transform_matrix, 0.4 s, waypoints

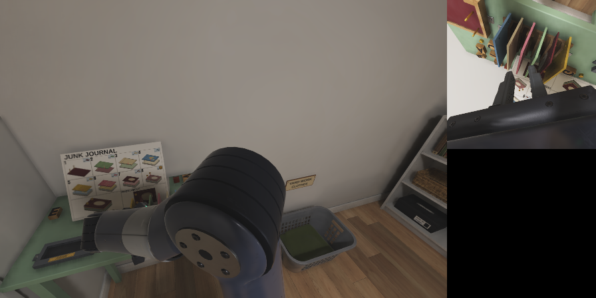R 464 203 192, 61 -25 -75, -26 83 -49, 26. Base. Camera 23 120 696, 78 -33 -53, -39 -92 0
matrix: -0.746 -0.257 0.614 0.464 -0.492 0.834 -0.249 0.203 -0.449 -0.488 -0.749 0.192; gripper: 0.026
base: 0.000 0.000 0.000

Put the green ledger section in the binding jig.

matrix: -0.794 0.086 0.601 0.487 0.049 0.996 -0.078 0.228 -0.605 -0.033 -0.795 0.161
